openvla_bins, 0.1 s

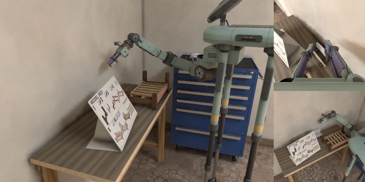R -178 -191 1493, -63 77 -10, -50 -30 81, 33. Base. Camera 660, -2 -93 -36

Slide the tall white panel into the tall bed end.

122 133 130 129 117 123 70 128 128 128
